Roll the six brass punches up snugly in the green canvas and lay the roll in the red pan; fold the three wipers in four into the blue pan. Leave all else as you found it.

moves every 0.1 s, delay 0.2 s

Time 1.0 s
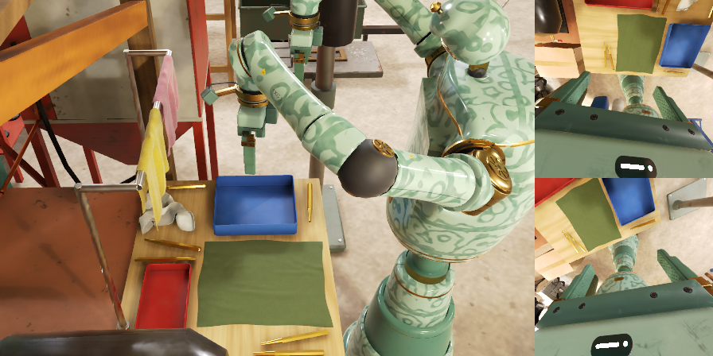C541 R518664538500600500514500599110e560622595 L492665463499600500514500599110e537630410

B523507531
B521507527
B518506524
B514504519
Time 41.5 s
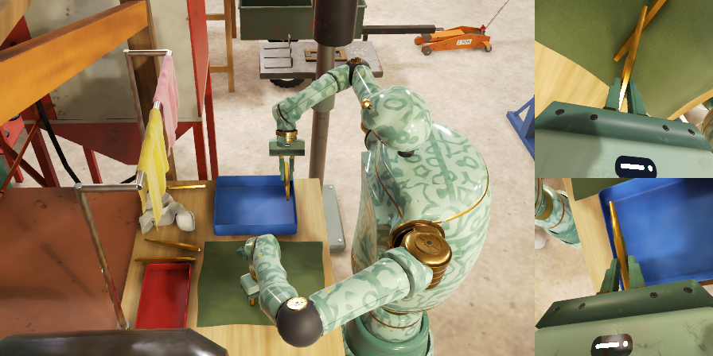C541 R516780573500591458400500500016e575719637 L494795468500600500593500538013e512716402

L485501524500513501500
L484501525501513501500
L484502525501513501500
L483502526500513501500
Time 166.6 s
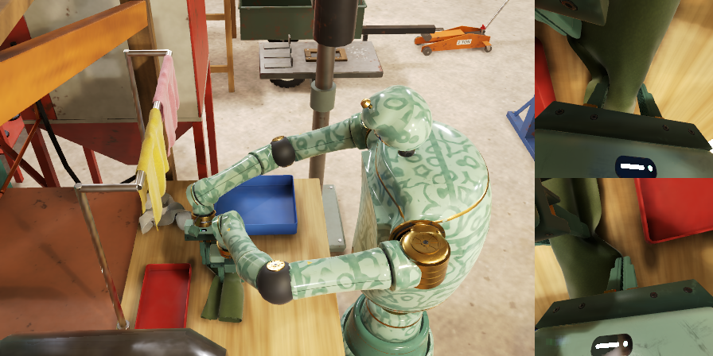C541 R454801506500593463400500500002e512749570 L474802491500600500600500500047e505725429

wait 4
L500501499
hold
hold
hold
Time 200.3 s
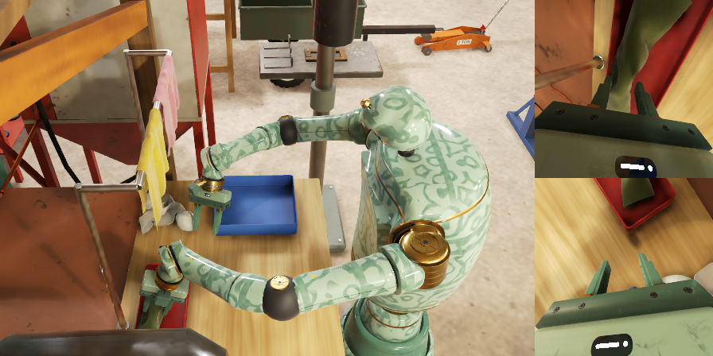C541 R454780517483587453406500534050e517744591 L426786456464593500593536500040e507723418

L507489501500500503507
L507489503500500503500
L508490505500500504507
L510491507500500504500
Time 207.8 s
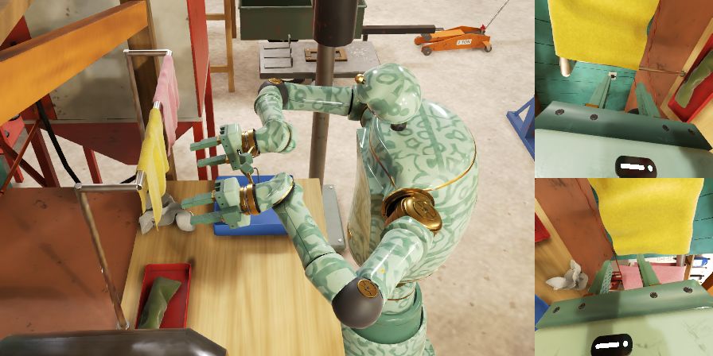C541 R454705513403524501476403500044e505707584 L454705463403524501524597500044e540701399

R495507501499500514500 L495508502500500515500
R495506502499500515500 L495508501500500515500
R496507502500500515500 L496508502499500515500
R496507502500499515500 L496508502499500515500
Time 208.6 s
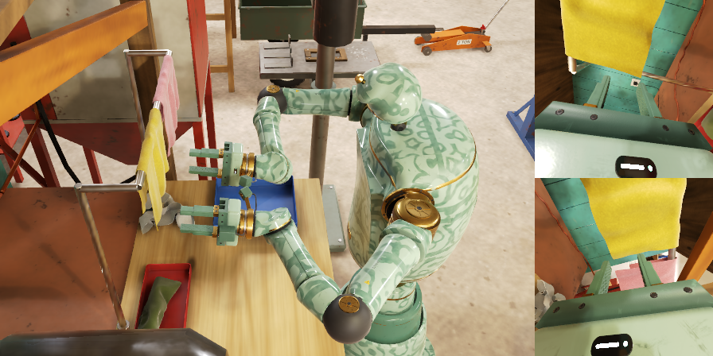C541 R450712515402480500520402500050e505716587 L449712465402480500480598500050e536716400

R497506502500500515500e500508496 L497508502500500515500
R497507502500500514500 L497508502499500515500
R497508502500500514500 L497508501499500515500
R498508501500500515504 L497508501500500515504
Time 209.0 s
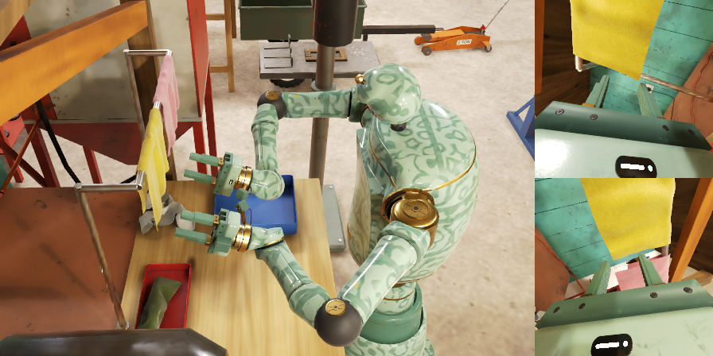C541 R448715515409459500541409500050e505719585 L448716465409459500459591500050e532723403

R498507501500500515500 L498508502500500515500
R498507502500500515500 L498508502500500515500
R498508502500500514500 L498508501500500514500
R498508501500500514500 L498509501500500514500e489515516
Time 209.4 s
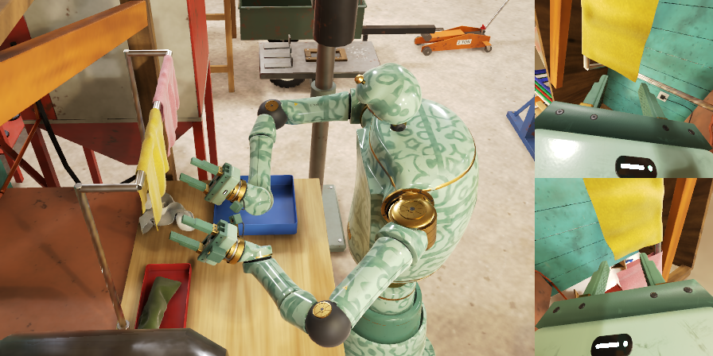C541 R447718516419441501559419500054e505726582 L446720466419441500441581500054e528731408

R498508501500500515500 L498509502500500515500
R499506501500500511503 L499507502499500511503
R501503501500500505500 L500503501500500505500
hold
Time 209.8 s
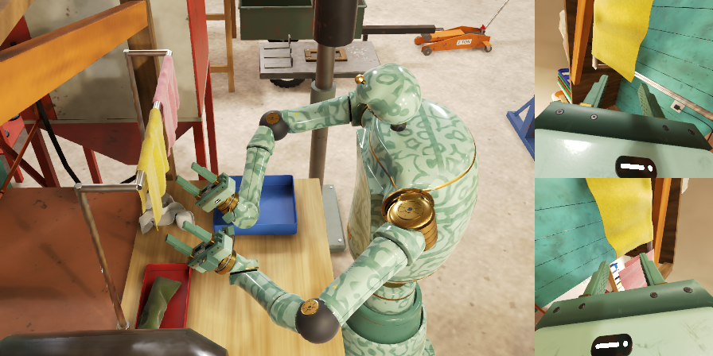C541 R445721517434425500575434500054e506733577 L445724467434425500425566501054e524738415

hold
hold
hold
hold
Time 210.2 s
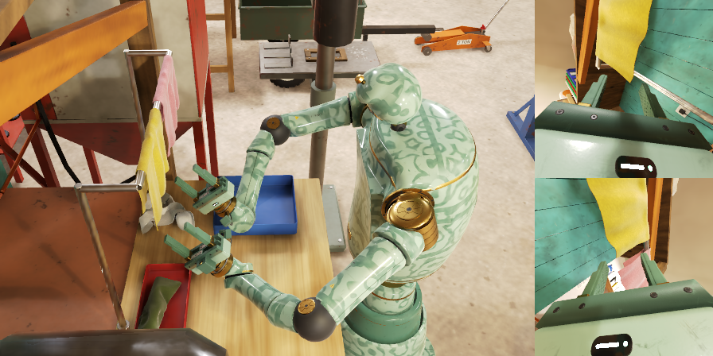C541 R446722517436423500577436500057e507733577 L445724467436423500423564501057e524738415

hold
R495494500500500500497 L496494500500500500497
R489488500e498488496 L491489500
R488486500 L489488500
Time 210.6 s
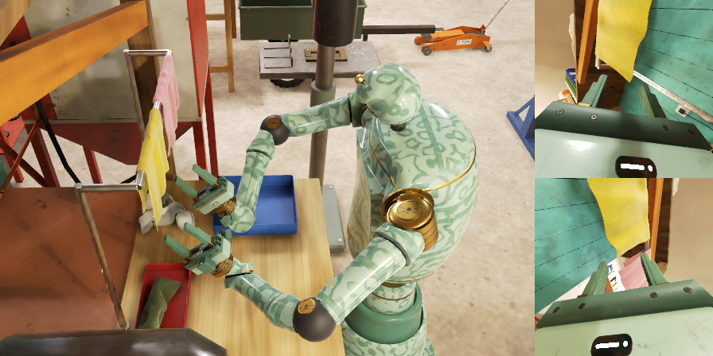C541 R445721517436423500577436500054e506732576 L445723467436423500423564501054e524738415

R489487500 L489488500
R489488500 L489488500
R489487500500500500496 L489488500500500500496
R488487499 L490488500
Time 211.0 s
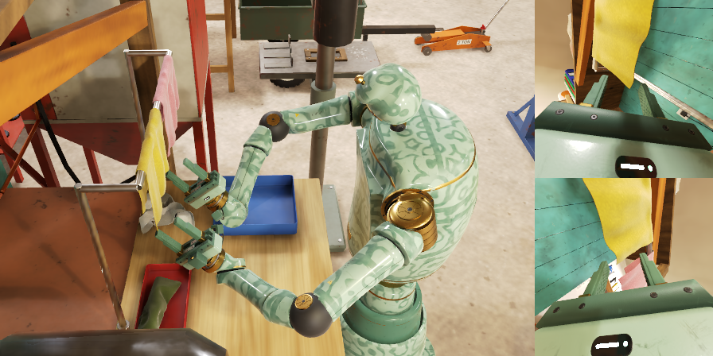C541 R439715517436423501577436500054e506728574 L439718467436423500423564501054e522735417

R489488499 L491489500
R494492500 L494493500
hold
L501499500
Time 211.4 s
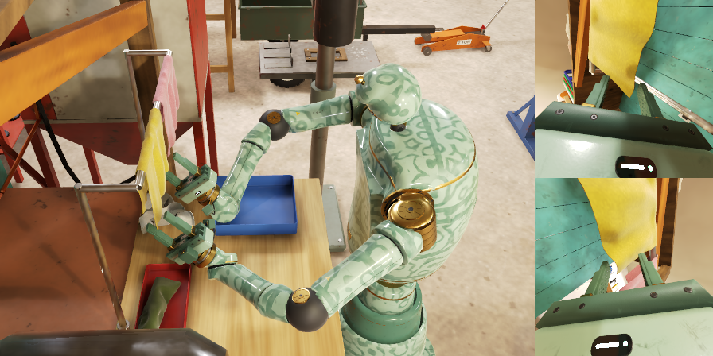C541 R435710516436423501577436500050e506725572 L435714467436423500423564501050e520733418

R501500500500500500491 L501499500500500500491
hold
hold
hold
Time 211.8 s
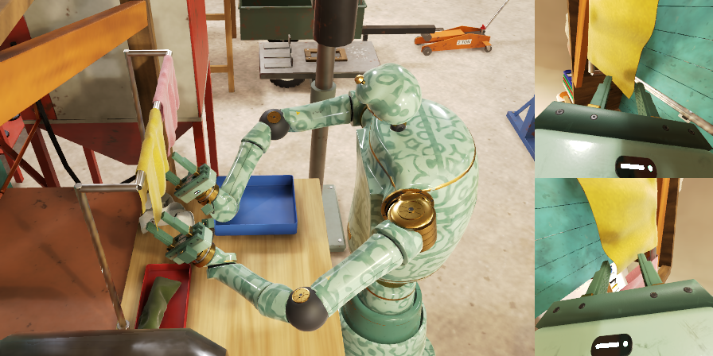C541 R435710516436423500577436500041e506725573 L435714467436423500423564501041e520733418

R501499500500500500491 L501500500499500500491
hold
L501499500
R501499501500500500491 L501499500500500500490
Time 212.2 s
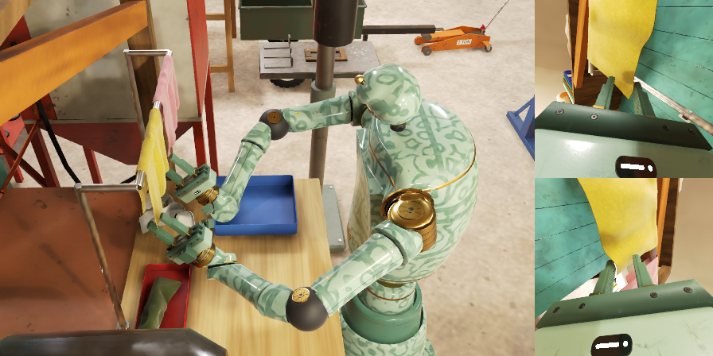C541 R435710516436423500577436500032e506725573 L435714467436423501423564500032e520733418

hold
hold
R500500500500500500490 L501499500500500500490
hold
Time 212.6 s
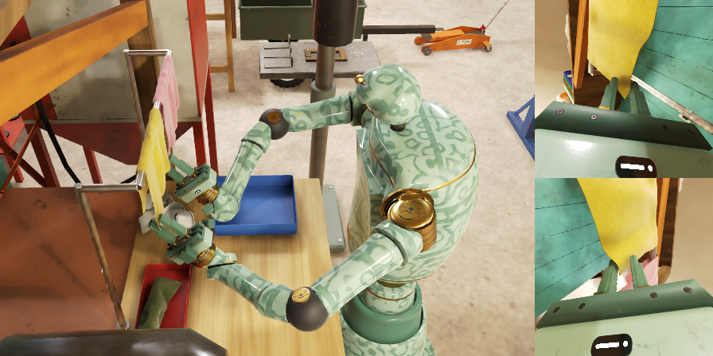C541 R435710517436423500577436500023e506725573 L435714467436423501423564500022e520733418

hold
R501499500
R501499500500500500494 L500500500500500500495
hold
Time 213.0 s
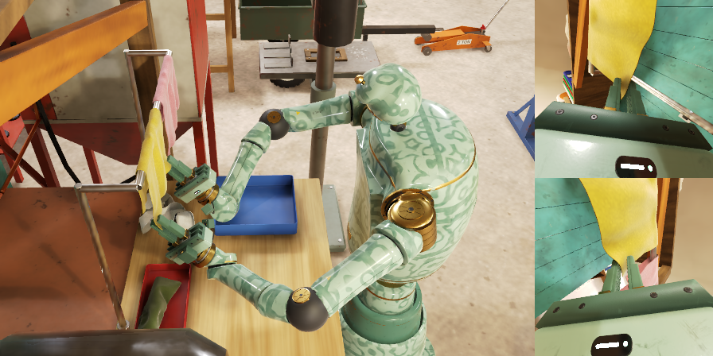C541 R435710516436423500577436500003e506725573 L435714467436423501423564500004e520733418

hold
L501499501
R501499500500500500495 L501499501500500500495
hold
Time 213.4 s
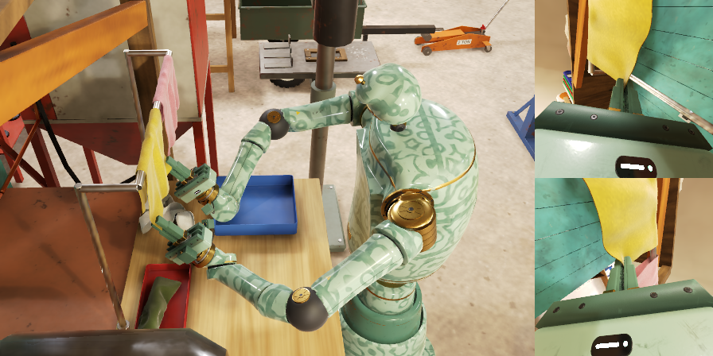C541 R435710516436423500577436500003e506725573 L435714467436423501423564500004e520733418

hold
hold
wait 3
R507498501500500495500 L507497500501499495500e504492492
R514497501500500490500 L513495499501499491500
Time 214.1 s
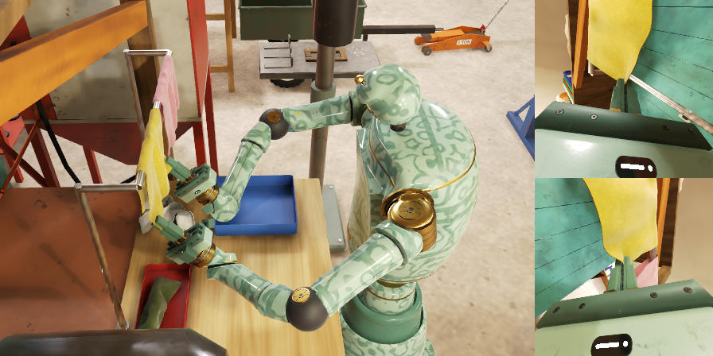C541 R435710516436423500577436500002e506725573 L435714467436423501423564500002e520733418

R518495502500500489500e497486517 L517493500500500489500
R517495501500500490500e499486515 L517494500500501489500
R516495501500500489500 L516495500500500489500
R517495501500500488500 L515495500500500489500
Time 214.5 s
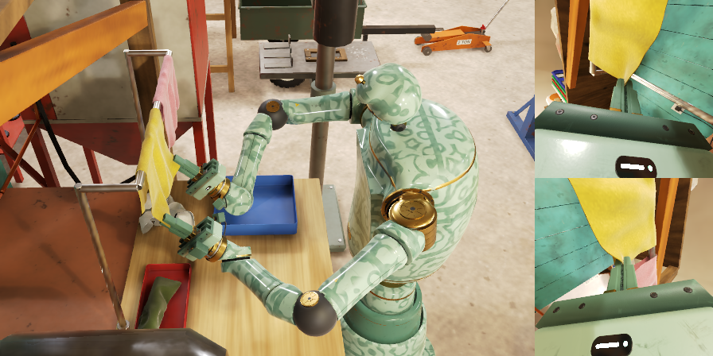C541 R441709517424434500566424500002e505719580 L441712466424435500435576501002e525728411

R517495502500500487500 L516494501500500487500
R517495502500500486500 L517493501500500486500
R517495501500501486500 L517493501500500486500
R517494501500501486500e500496507 L517493501500500485500
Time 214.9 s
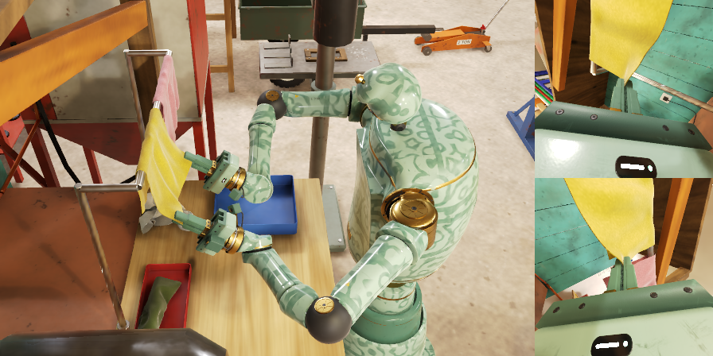C541 R449707517413451500549413500002e505716587 L448710466413451500451587500002e531723404

R517494502499500485500e500496506 L517493501500500485500
R518494502500500485500 L518493502501500485500
R518495502500500485500 L518493502501500485500e508483495
R517496502500501485500 L518495501500500485500
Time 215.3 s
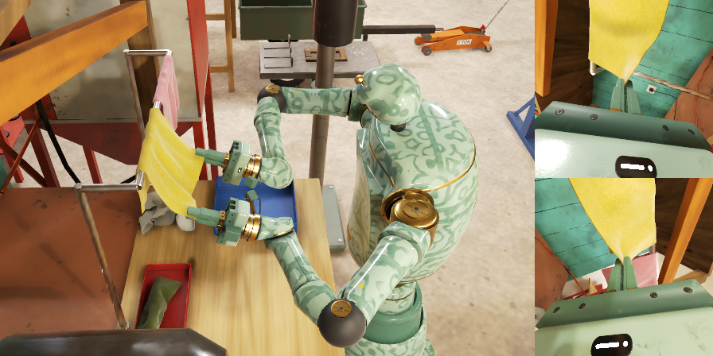C541 R456705518404473500527404500002e505715590 L456707467404472500472596500002e536718400

R517497502500501486500 L517496501500500485500
R517498502500500486500 L517497502500500485500
R516499503500500485500e500511492 L517499503500500485500
R515501503500501485500 L516501502500500485500
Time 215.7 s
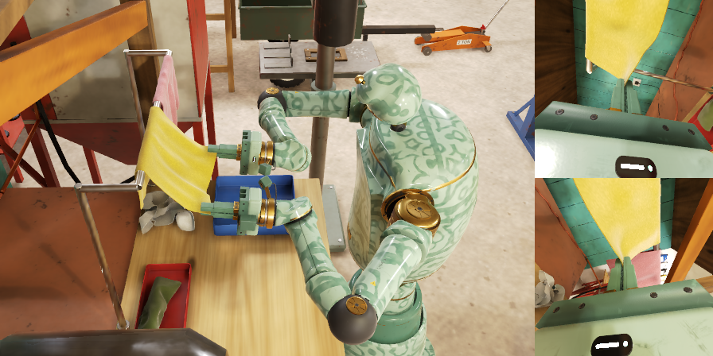C541 R465704518400498500502400500002e505720588 L465705468400497501497600500002e539711398

R515502502500501486500 L515503502501500485500
R514503501500500487500e502517483 L514504502501500486500
R513504501500500487500e499479498 L514504502500499486500
R513505502500500488500e498451511 L513504503500499487500
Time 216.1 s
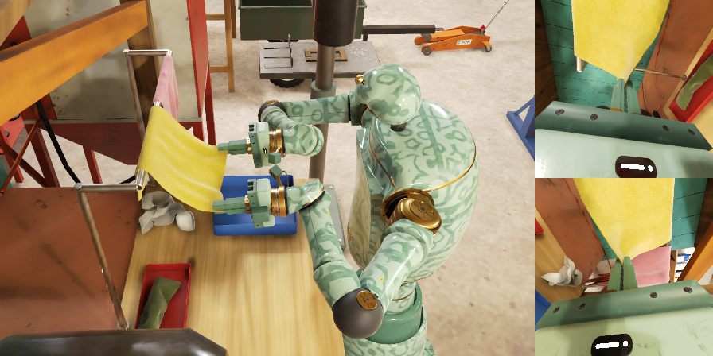C541 R471705519402517500483402500002e505727582 L470706468401516501516599500002e541705397

R513505503500500487500e501448512 L513504503500500487500
R513506503500500485500e504454509 L513505503500500486500
R513506503500501485500e506460507 L513505502500500486500
R513506503500500486500e506469508 L513506503500500487500
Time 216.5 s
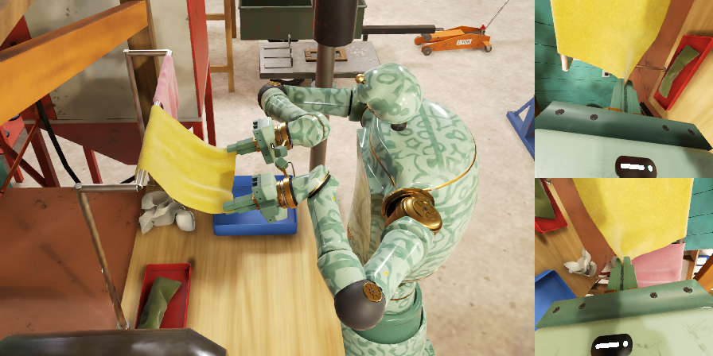C541 R476707520406535500465406500002e505706587 L476708469407536500536593500002e541700399

R513506503500500486500e506474507 L513506503500500487500
R513507503500500486500e507477506 L513506503500500486500e499493502
R513506502500500486500e507480506 L513506502501500486500e501489504
R513507502500499486500e507482505 L512506502501500487500
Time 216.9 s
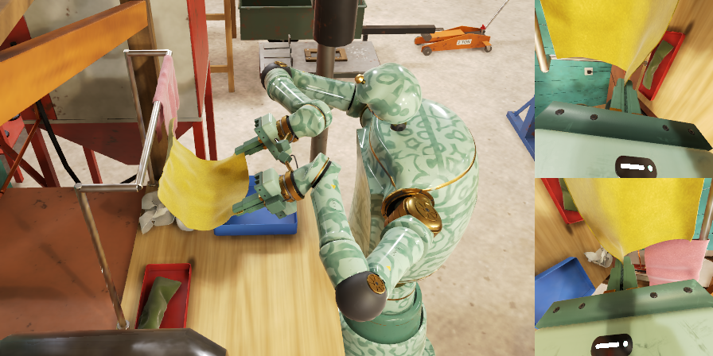C541 R482711521416554501446416501002e508693590 L482711470416554500554584499002e541695400

R513506502500500488500e506485504 L513506502500500489500
R513509503500500491500e504491504 L513508503500500490500
R512511502500500491500e502496502 L511510502500500491500
R511512502500500491500 L511512502500500491500
